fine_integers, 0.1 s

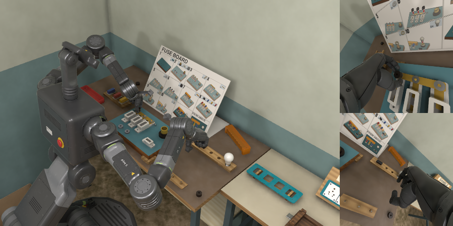R 359 -417 171, 0 0 -100, 100 0 0, 15, tips 18 25 107, 17 68 108, 6 43 74, -10 40 66, -21 39 60. L 428 69 76, 0 -1 -100, -76 -65 0, 29, tips 15 -25 124, 24 -70 125, 6 -69 126, -10 -41 66, -22 -40 59. Base. Camera -507 -1193 1272, 53 58 -62, 74 -67 1
35856,-41679,17111,-22198,-22175,-11,1547,1765,2536,10685,1724,6826,10804,647,4340,7388,-1000,4028,6617,-2111,3919,5956,42809,6907,7633,28470,-13174,66,2949,1519,-2462,12411,2352,-6957,12518,624,-6865,12552,-1003,-4055,6567,-2185,-3950,5941,0,0,0

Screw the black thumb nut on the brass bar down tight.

35851,-41652,17152,-22200,-22186,-10,1564,1763,2618,10684,1721,6835,10805,648,4325,7361,-1010,4022,6547,-2118,3920,5926,42721,6947,7621,28974,-12147,-39,2131,1516,-2828,12411,2352,-6632,12518,624,-6265,12552,-1007,-4053,6575,-2167,-3952,5950,-8,-5,-1
